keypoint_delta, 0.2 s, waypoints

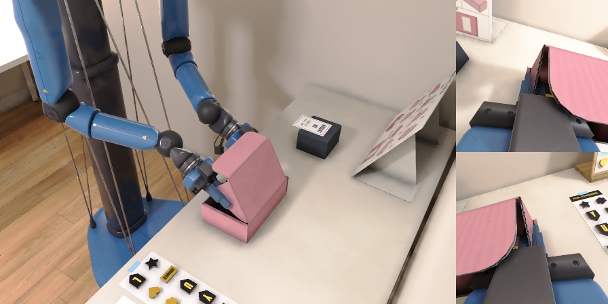R -1 822 788, 72 45 -53, -61 3 -79, 7. L 114 823 958, 76 45 -47, -51 -3 -86, 6. Base. Camera 937, 0 64 77, 100 0 0

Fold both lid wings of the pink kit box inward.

R493520506504479488511479498 L492521505513477500506477489 B500500500
